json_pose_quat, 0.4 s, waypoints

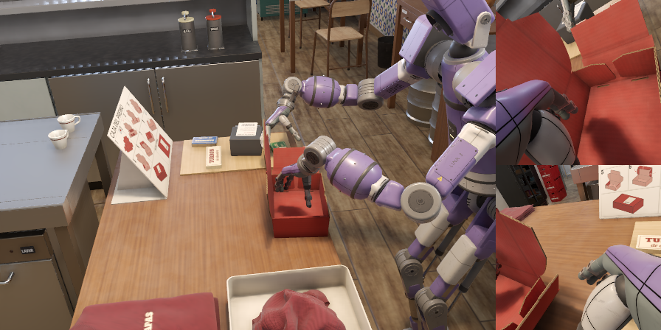R 512 -282 938, -20 70 -68, 98 14 -15, 96, tips 16 -12 123, 21 104 125, 4 106 126, -13 107 122. L 516 12 914, 7 6 -100, -48 88 2, 96, tips 15 12 123, 21 -106 124, 4 -106 125, -12 -107 122. Base. Camera 733 1216 1764, -5 -86 -52, -99 10 -6
{"right": {"position": [0.512, -0.282, 0.938], "rotation": [0.340, -0.624, -0.673, -0.206], "gripper": 0.096, "thumb": [0.016, -0.012, 0.123], "index": [0.021, 0.104, 0.125], "middle": [0.004, 0.106, 0.126], "ring": [-0.013, 0.107, 0.122]}, "left": {"position": [0.516, 0.012, 0.914], "rotation": [0.039, -0.247, 0.968, 0.019], "gripper": 0.096, "thumb": [0.015, 0.012, 0.123], "index": [0.021, -0.106, 0.124], "middle": [0.004, -0.106, 0.125], "ring": [-0.012, -0.107, 0.122]}, "base": [0.000, 0.000, 0.000]}

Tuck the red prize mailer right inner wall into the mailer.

{"right": {"position": [0.518, -0.269, 0.925], "rotation": [0.457, -0.605, -0.622, -0.198], "index": [0.021, 0.106, 0.125], "middle": [0.004, 0.106, 0.125]}, "left": {"thumb": [0.015, 0.011, 0.123]}}
